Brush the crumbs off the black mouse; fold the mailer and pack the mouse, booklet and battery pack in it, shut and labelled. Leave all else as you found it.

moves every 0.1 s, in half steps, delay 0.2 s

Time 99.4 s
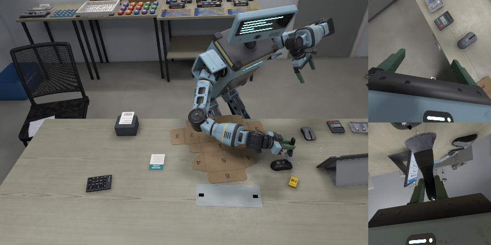C541 R617757489592536514485500599024e505740527 L663723593549586485433526431110e695680652

R474516493
R470508493
R466502495
R463498494
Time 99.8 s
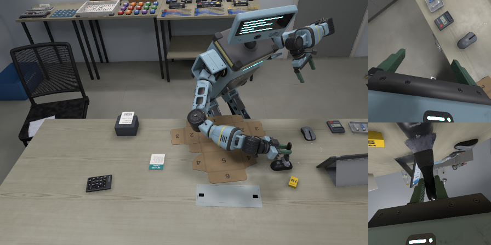C541 R612760486592536514485500599024e503742528 L663723593549586485433526431110e695680652

R461500493e470490507
R461504493e471490506
R460510492
R461518493
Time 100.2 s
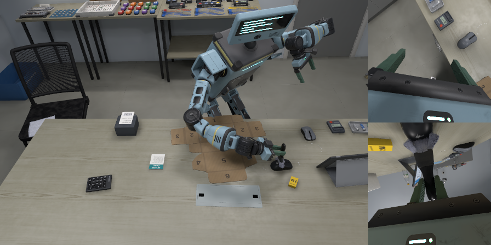C541 R604760484592536514485500599024e498741529 L663723593549586485433526431110e695680652

R465520493
R469520496
R473518496
R473512496
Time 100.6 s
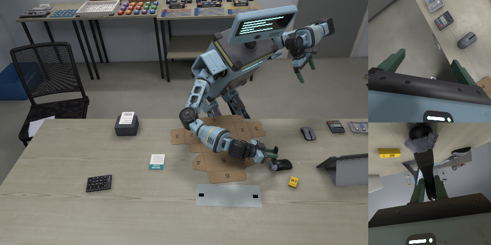C541 R596763483592536514485500599024e493741531 L662723593549586485433526431110e695680652

R472498494
R475462495
R485434497
R493448499
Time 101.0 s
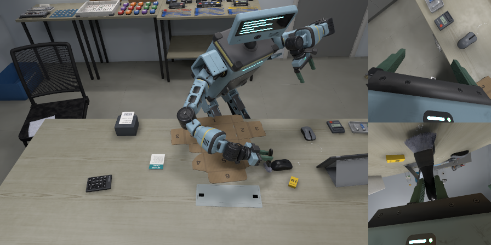C541 R590765482592536514485500599024e489741533 L663723593549586485433526431110e695680652

R498480501
hold
hold
R491496539498500526500
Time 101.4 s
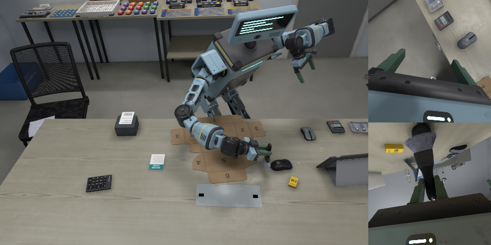C541 R588756482592537514485500599024e487737533 L663723594549586485433526431110e695680652

R482492579493502553500
R473488595491504565500
R472490589492502563500
R482494552495502539500
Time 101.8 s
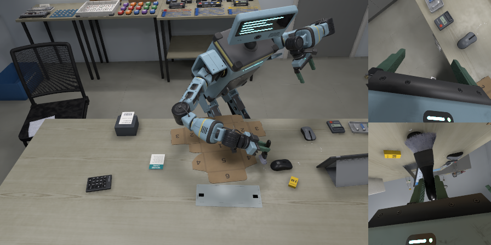C541 R586755490584553513486499599024e482731534 L662723593549586485433526431110e695680652

R495500516498502514500
hold
hold
hold
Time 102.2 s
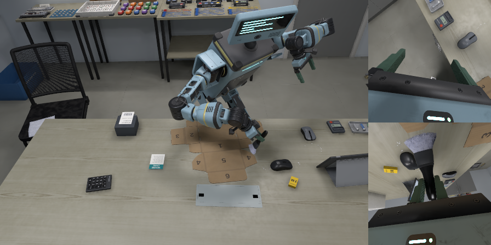C541 R583754502565576509488499599024e480724534 L663723593549586485433526431110e695680652

B499497498
B497493493
B494488488
B492483483
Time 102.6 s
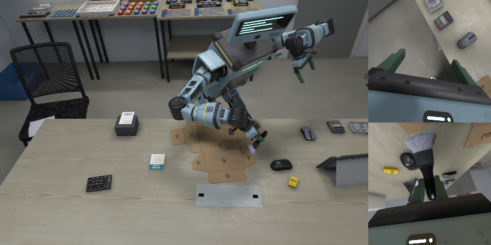C541 R582754502565576509488498599024e480724534 L662723593548586485432526431110e695680651

B490479479
R497500499 B489475475
B487471471
B486468468
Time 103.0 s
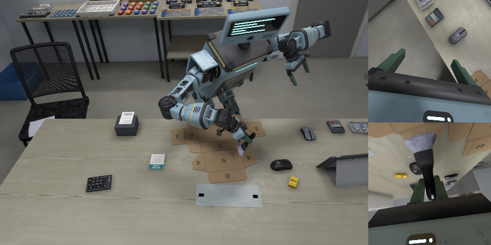C541 R564754500565576505494498600024e467724536 L650723586548586482429526435110e687680644

B484466466
B483465464
B483464463
B483463462
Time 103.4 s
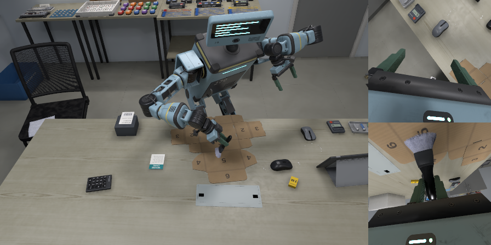C541 R534754497566575499504498600024e441724543 L627723575546586478423526442110e670680629

B483463463
B483464464
B484466466
B485469468
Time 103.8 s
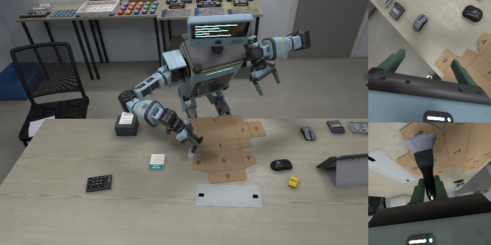C541 R499754498565575492515498599024e412724555 L600723565543586473417526451110e649680614

B486472471
B488475474
B490478478
B493483483
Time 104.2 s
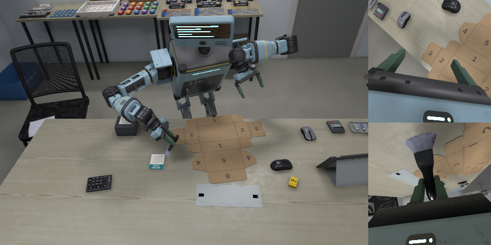C541 R470754503564575486524498597024e388724567 L577723560540586469413526459110e630680604

B495488488
B497492492
hold
hold
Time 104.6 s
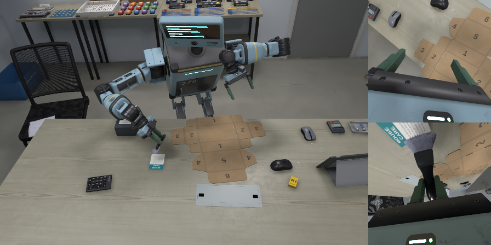C541 R455754506563575483528498596024e375724575 L565723558539586467411526463110e618680598

hold
hold
hold
R491502500501500502500
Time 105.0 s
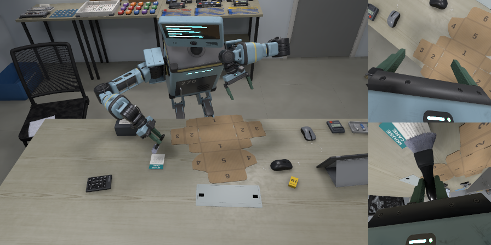C541 R455754506563575483529498596024e374724576 L564723557539586467411526463110e617680598

R455508501503500510500
R413516502506502520500
R389520503507502526500
R387520504507500528500
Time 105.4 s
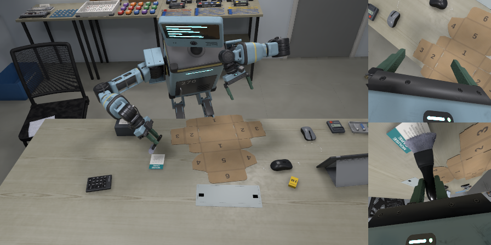C541 R448755506559579484529498596024e373724577 L564723557539586467411526464110e617680598

R389520503509500527500
R391518502508502525500
R389518503507502526500
R389518503507500526500
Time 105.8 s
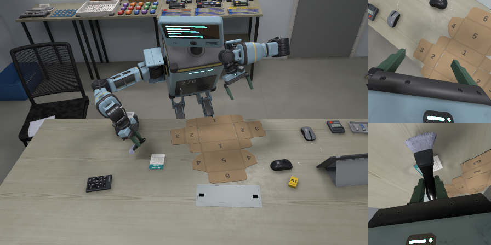C541 R424759508543589489530498595024e369721582 L564723557539586467411526464110e617680598

R389520503507500528500
R391520502509502527500
R389518503508502525500
R389516503507502526500
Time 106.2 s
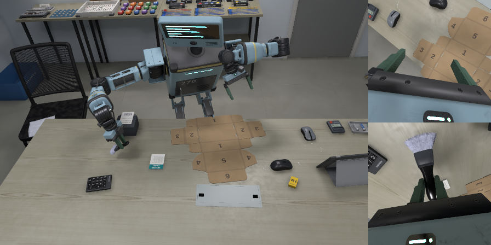C541 R400763509526596494531498595024e367720586 L564723558539586467411526464110e617680598

R389516503507502528500
R389516503507500528500
R391516502507500526500e501494497
R391516502507502526500
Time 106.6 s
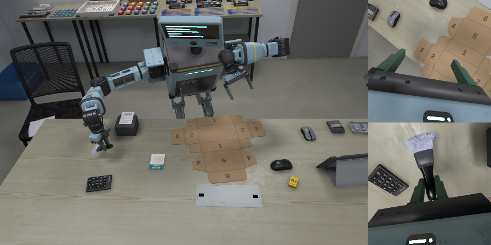C541 R376767510507600500533498594024e367720587 L564723558539586467411526464110e617680598

R391516502507502526500
R389516503507500528500
R388516501507500528500
R390516500507500526500
